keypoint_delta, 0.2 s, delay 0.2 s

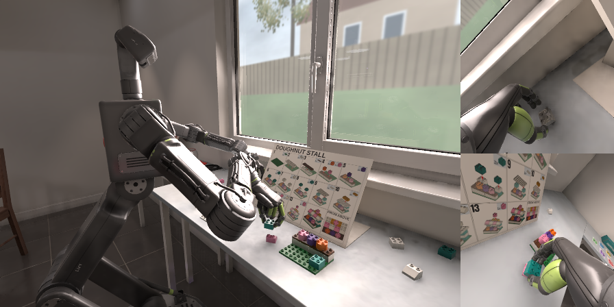R 124 411 739, 0 100 -1, 87 0 -49, 25, tips 15 26 124, 24 66 125, 6 67 125, -10 43 56, -22 41 51. L 127 428 1173, 0 100 0, -80 0 -60, 44, tips 15 -18 125, 23 -76 125, 6 -76 125, -10 -40 66, -21 -39 59. Base. Camera 1234, -1 22 97, 100 3 0

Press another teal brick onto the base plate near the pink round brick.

R538508440519500500482499499t502532487i497482494m500484493r500500500l500501500 L500500500497499497504499503t500500500i500500500m500500500r500500500l500500500 B500500500
